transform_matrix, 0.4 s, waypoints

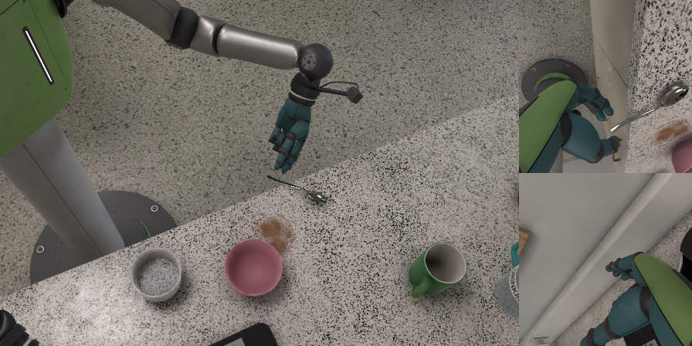R 587 -198 303, 73 66 -15, 56 -72 -42, 96, tips 15 -12 123, 21 106 124, 4 106 125, -13 107 122, -28 104 102. L 441 317 12, 19 -96 -21, -3 -22 97, 29, tips 15 -24 124, 24 -69 125, 6 -69 125, -10 -40 66, -21 -39 60. Camera 678 -140 954, -24 38 -89, 77 63 6
right matrix: 0.386 0.559 0.734 0.587 -0.220 -0.716 0.662 -0.198 0.896 -0.417 -0.153 0.303; gripper: 0.096; thumb: 0.015 -0.012 0.123; index: 0.021 0.106 0.124; middle: 0.004 0.106 0.125; ring: -0.013 0.107 0.122; little: -0.028 0.104 0.102
left matrix: 0.981 -0.028 0.194 0.441 0.183 -0.224 -0.957 0.317 0.070 0.974 -0.214 0.012; gripper: 0.029; thumb: 0.015 -0.024 0.124; index: 0.024 -0.069 0.125; middle: 0.006 -0.069 0.125; ring: -0.010 -0.040 0.066; little: -0.021 -0.039 0.060

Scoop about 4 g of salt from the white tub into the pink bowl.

right matrix: 0.386 0.559 0.734 0.587 -0.220 -0.717 0.662 -0.198 0.896 -0.417 -0.154 0.303
left matrix: 0.978 -0.067 0.198 0.447 0.195 -0.042 -0.980 0.299 0.074 0.997 -0.027 0.000; thumb: 0.015 -0.025 0.124; middle: 0.007 -0.068 0.125; ring: -0.010 -0.040 0.067; little: -0.021 -0.039 0.059
